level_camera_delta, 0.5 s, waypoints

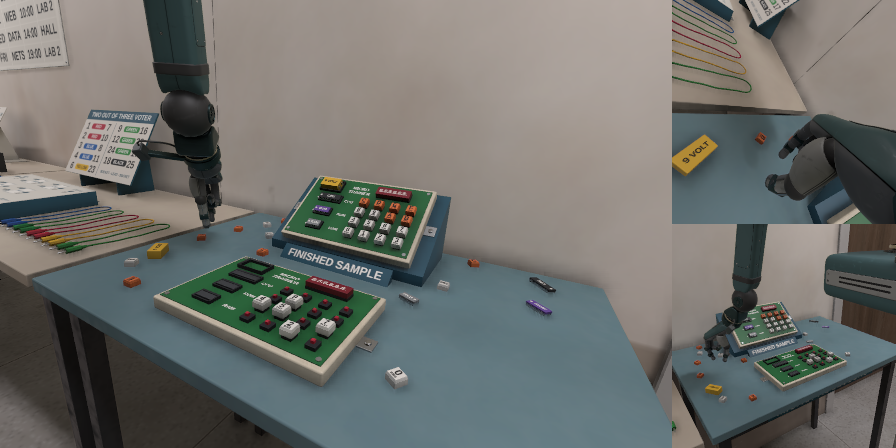R -257 203 669, 5 100 -1, -12 2 99, 16, tips 15 25 124, 16 69 125, 6 44 72. Base. Camera 272, 2 29 96, 100 -5 0

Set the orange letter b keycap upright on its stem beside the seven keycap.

R459524555503488497499t500500500i500500500m500500501 B500500500
